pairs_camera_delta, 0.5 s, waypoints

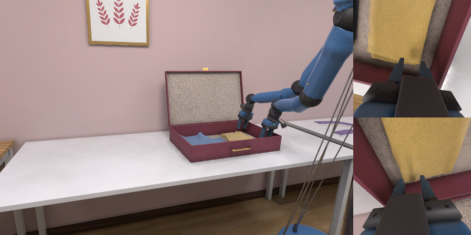R 478 69 1740, -20 89 41, -92 -3 -39, 42. L 568 126 1522, -21 89 41, 92 3 39, 43. Base. Camera 566, 2 -97 -25

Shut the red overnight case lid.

R: position x=-4 y=-47 z=-17 rotation rx=+2.0 ry=+0.8 rz=-2.8 grip=+10 | L: position x=-4 y=-47 z=-17 rotation rx=+0.0 ry=+0.0 rz=-0.1 grip=+7 | base forward=+0 left=+0 turn_left=+0.1
